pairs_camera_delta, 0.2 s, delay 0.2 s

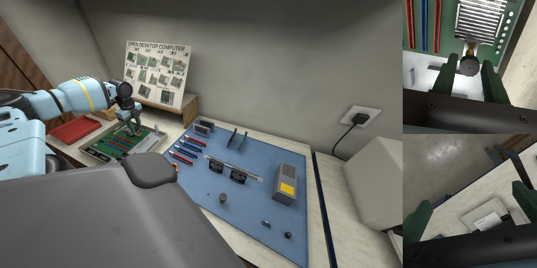R 402 233 -100, 0 75 66, -66 -50 56, 110. L -337 -32 695, -1 75 66, 45 -59 68, 33. Base. Head 49 41. Camera 509, 0 -75 -66

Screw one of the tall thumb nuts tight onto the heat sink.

R: position x=+0 y=+0 z=+0 | L: position x=-1 y=+0 z=+0 rotation rx=+0.5 ry=-36.0 rz=-31.4 | base forward=+0 left=+0 turn_left=+0.0 | head pan=-0.1 tilt=+0.0
